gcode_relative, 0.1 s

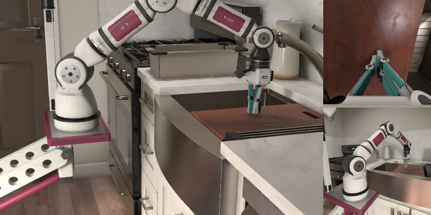R 898 -228 905, -4 0 -100, 0 100 0, 0. Camera 178 -1566 1355, 27 92 -29, 96 -28 1

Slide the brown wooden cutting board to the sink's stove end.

G91 G1 X0.1 Y0.1 Z-1.9
